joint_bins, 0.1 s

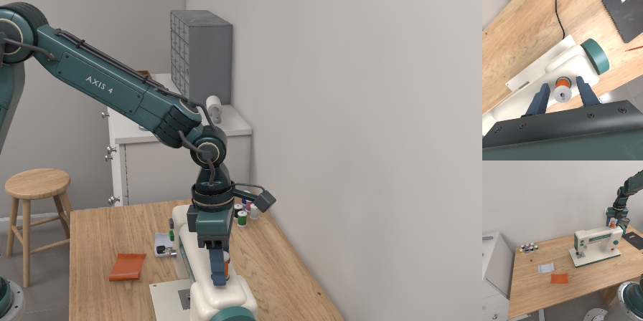R joints 62 19 107 1 48 4, 207 -390 278, 4 -10 -99, -92 -40 0, 52. Camera -417 -744 784, 81 42 -40, 47 -88 3

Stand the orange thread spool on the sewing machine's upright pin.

128 128 128 128 128 128 126
